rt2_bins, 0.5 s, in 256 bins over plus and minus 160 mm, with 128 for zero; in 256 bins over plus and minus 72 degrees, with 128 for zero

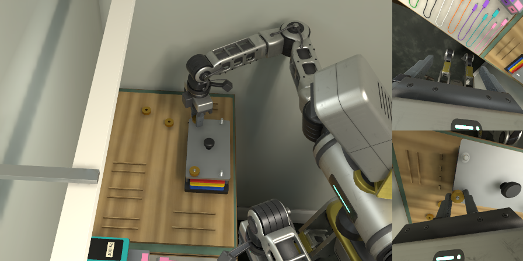R 278 -497 917, 0 0 -100, -5 100 0, 29. L 347 75 1076, 0 0 -100, 0 -100 0, 110. Base. Camera 655 486 2103, -23 -60 -76, -95 31 4

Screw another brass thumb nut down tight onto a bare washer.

0 128 128 128 128 128 59 255 128 128 128 128 128 128 0 128 128 128
